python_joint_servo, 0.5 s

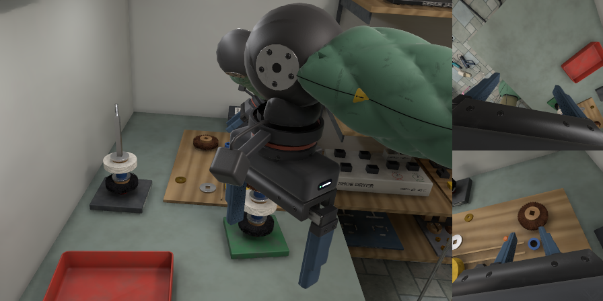R joints 100 44 112 109 -46 -84 54, 187 -977 116, 55 -45 -71, -63 -77 0, 46. L joints 106 12 -89 78 104 -97 67, 825 -125 475, 0 0 -100, 0 -100 0, 110. Torso joints 718. Base. Camera 1091 112 777, -56 -68 -48, -79 61 6
right.servo_j([1.744, 0.771, 1.953, 1.901, -0.806, -1.470, 0.934])
right.gripper.move(0.046)
left.servo_j([1.849, 0.216, -1.550, 1.362, 1.817, -1.699, 1.166])
left.gripper.move(0.110)
torso.move(0.718)
base.move(0.000, 0.000, 0.000)

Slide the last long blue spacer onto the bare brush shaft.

right.servo_j([1.722, 0.798, 2.004, 1.879, -0.787, -1.449, 0.909])
